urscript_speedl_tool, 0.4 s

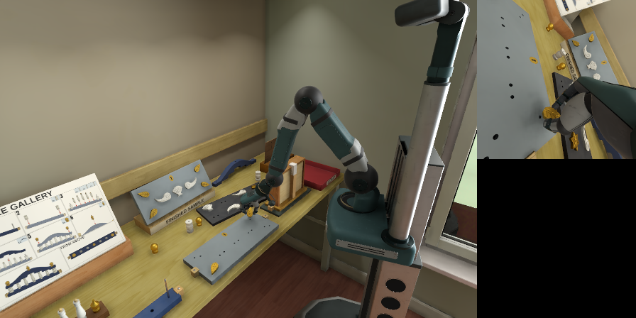R 19 768 1069, 2 97 25, -99 -1 12, 15, tips 15 24 124, 15 63 126, 7 45 64. Base. Camera 833, -2 42 91, 100 4 0

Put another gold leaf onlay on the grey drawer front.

speedl(in_tool([0.009, -0.003, 0.027, 0.00, -0.02, -0.02]), a=5)
rq_move(255)
set_thumb([0.003, 0.000, -0.002])
set_index([0.000, 0.000, 0.000])
set_middle([0.000, 0.000, 0.000])
set_base([0.000, 0.000, 0.000])
